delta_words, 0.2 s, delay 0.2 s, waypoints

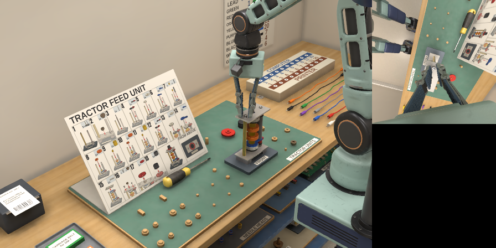R 153 734 1289, 0 100 0, -98 0 20, 16. Base. Camera 1748, -2 52 86, 100 4 0

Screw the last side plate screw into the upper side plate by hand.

R right 0 close 16 B500500500
